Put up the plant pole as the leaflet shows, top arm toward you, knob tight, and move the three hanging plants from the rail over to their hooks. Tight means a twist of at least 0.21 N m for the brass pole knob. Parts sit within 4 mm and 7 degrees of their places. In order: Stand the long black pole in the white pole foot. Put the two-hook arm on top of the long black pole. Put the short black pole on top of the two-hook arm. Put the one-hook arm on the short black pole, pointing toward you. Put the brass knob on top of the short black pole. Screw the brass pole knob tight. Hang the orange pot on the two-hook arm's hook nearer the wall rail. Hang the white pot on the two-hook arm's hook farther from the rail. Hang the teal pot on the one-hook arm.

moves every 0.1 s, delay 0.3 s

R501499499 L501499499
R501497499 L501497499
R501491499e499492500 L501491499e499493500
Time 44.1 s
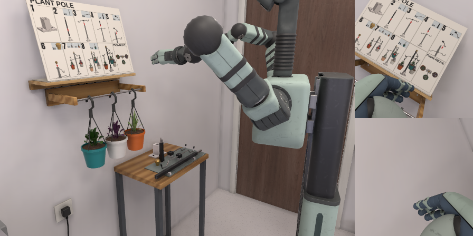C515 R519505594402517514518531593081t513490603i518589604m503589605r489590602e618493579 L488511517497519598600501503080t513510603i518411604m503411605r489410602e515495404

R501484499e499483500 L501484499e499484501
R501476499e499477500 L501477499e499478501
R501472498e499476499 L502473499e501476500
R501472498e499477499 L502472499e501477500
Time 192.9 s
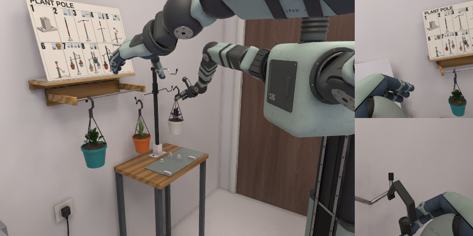C515 R498573626417552519523500597009t513527604i520548605m505549605r492536547e539506537 L479514395496572570595524481080t513510603i518411604m503411605r489410602e558485310

R495496503500501500500
R489496508
R485496510
R484498510500501500500
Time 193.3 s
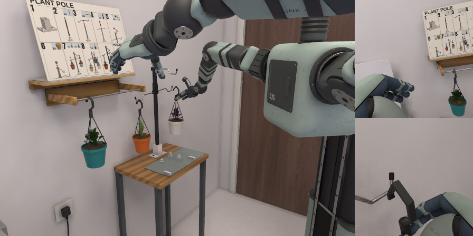C515 R497572627417553520523500597009t513527604i520548605m505549605r492536547e539506537 L479514395496572570595524481080t513510603i518411604m503411605r489410602e558485310

R485502509
R489508508
R495513505
R499514501
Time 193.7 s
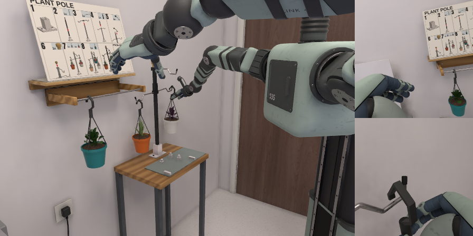C515 R490573631417553520524500597009t513527604i520548605m505549605r492536547e540512539 L478514395496572570595524481080t513510603i518411604m503411605r489410602e558485310

R501512499
R501509498
R502504498t503516494m499491495r499501499
hold
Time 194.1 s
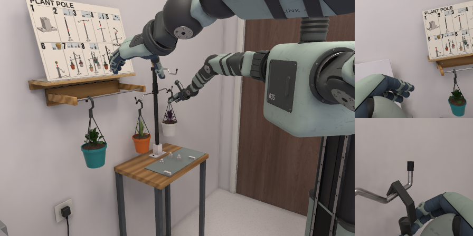C515 R488579633417553520524500597009t513527604i520548605m505549605r492536547e542521540 L479514395496572570595524481080t513510603i518411604m503411605r489410602e558485310

hold
R501499499
hold
hold
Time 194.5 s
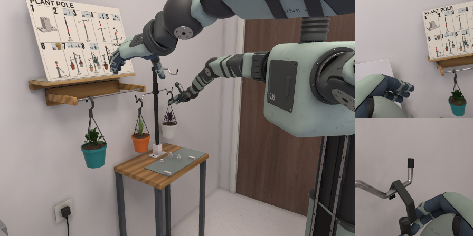C515 R488580633417553520524500597009t513527604i520548605m504549604r491536546e542522540 L479514395496572570595524481080t513510603i518411604m503411605r489410602e558485310

hold
hold
hold
hold
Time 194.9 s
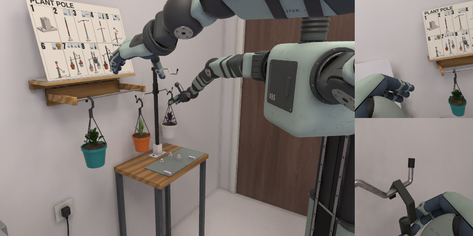C515 R488580633417553520524500597009t513527604i520548605m504549604r491536546e542523540 L479514395496572570595524481080t513510603i518411604m503411605r489410602e558485310

hold
hold
hold
hold
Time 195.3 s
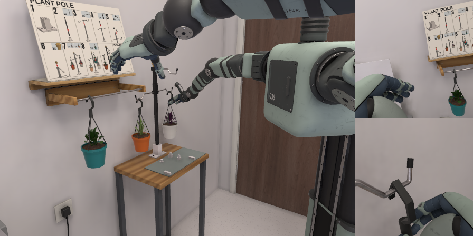C515 R488580633417553520524500597009t513527604i520548605m504549604r491536546e542523540 L479514395496572570595524481080t513510603i518411604m503411605r489410602e558485310

hold
hold
hold
hold
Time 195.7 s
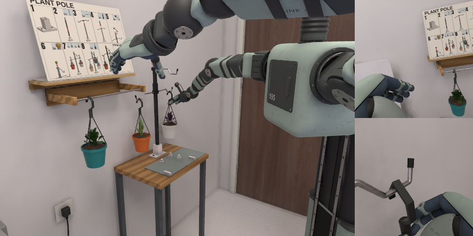C515 R488580633417553520524500597009t513527604i520548605m504549604r491536546e542523540 L479514395496572570595524481080t513510603i518411604m503411605r489410602e558485310

Rt501516495m501492497
Rt501511497i499495498m500495498
R501500498t500503500i500499500m500499500
Rt500499500i500501500m499500500
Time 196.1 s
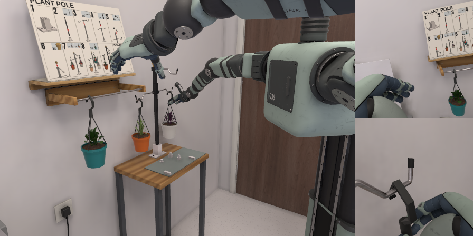C515 R488580633417553520524500597009t513527604i520548605m504549604r491536546e542523540 L479514395496572570595524481080t513510603i518411604m503411605r489410602e558485310

Rm500501500
R502499499t500500499i500501499
R502500499t500500499i500501500m500501500
Rt500497500i500504500m499504500
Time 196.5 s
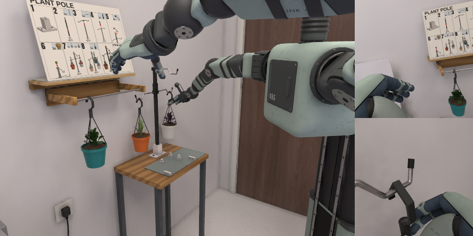C515 R488581633417553520524500597012t513525605i520549605m504550605r491536546e542523540 L479514395496572570595524481080t513510603i518411604m503411605r489410602e558485310

R502498498t500492500i500509500m500509500r500499503
R505496497t500490500i500512500m500513500r500499504
R513491495i500510500m501510500r500499504e496482499
R521486492t500496500m501505500r500499505
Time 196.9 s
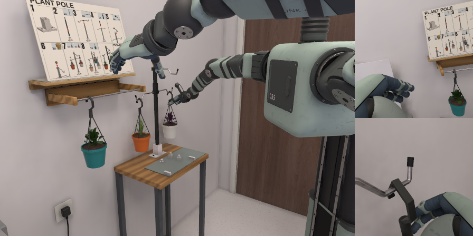C515 R488581633417553520524500597018t513523604i520553605m504554605r491536547e542523540 L479514395496572570595524481080t513510603i518411604m503411605r489410602e558485310

R528482486
R532481477i500501500r501499504
R532484465501499500500
R529487456e482466481
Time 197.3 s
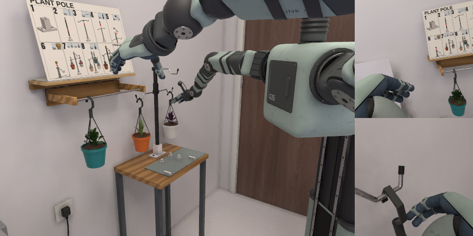C515 R495577630417553520524500597036t513515604i520563605m505564605r491535553e541512539 L479514395496572570595524481080t513510603i518411604m503411605r489410602e558485310

R525490451500498500500e480473478
R519491449r500500501
R510493448500499501500
R498494446500499501500
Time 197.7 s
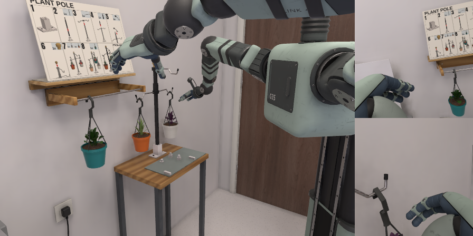C515 R507571614417553520523499597036t513515604i520563605m505564605r492534555e535497532 L479513395496572570595524481080t513510603i518411604m503411605r489410602e558485310

R486496447500498501500
R476498449
R471499452
R469499454500499501500
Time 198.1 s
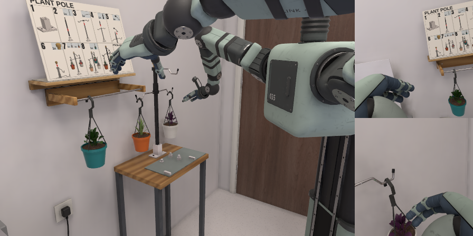C515 R508569592417552519522499598036t513515604i520563605m505564605r492534556e528488522 L479514395496572570595524480080t513510603i518411604m503411605r489410602e558485310

R469499455e502482487
R469499455e503487492
R469498455e502494497
R469497456e496502497
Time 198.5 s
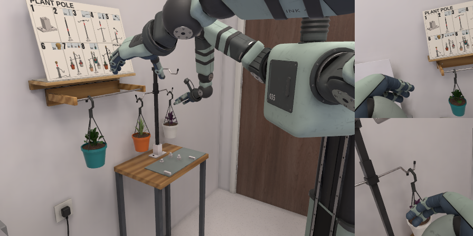C515 R495569573416551518521500598036t513515604i520563605m505564605r492534556e528480515 L478514395496572570595524481080t513510603i518411604m503411605r489410602e558485310

R469497456501500501500e487508491
R469496456e480511482
R469495456e477509473
R468493456e477506466
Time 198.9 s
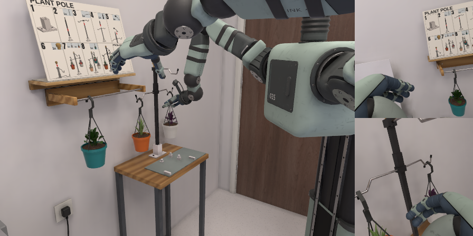C515 R481568554415550518520500598036t513515604i520563605m505564605r492534556e526479513 L479514395496572570595524481080t513510603i518411604m503411605r489410602e558485310

R468491456
R469490456500501500500
R469488457
R468487458500501499500
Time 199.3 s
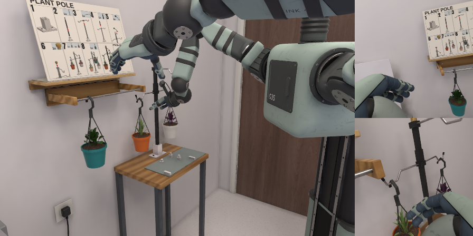C515 R468565536415550518521500598036t513515604i520563605m505564605r492534556e518482500 L478514395496572570595524481080t513510603i518411604m503411605r489410602e558485310

R468487458500501499500
R468487458
R468487458500501500500
R468487458499501499500
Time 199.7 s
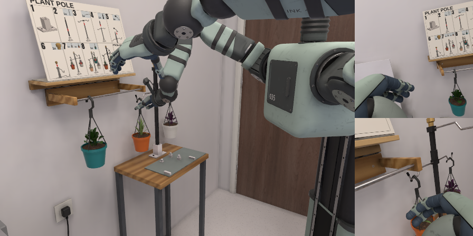C515 R454560518416551520522500597036t513515604i520563605m505564605r492534556e514481486 L479514395496572570595524481080t513510603i518411604m503411605r489410602e558485310

R468487458499501499500
R468488461500501500500
R468494468500501500500
R469500479
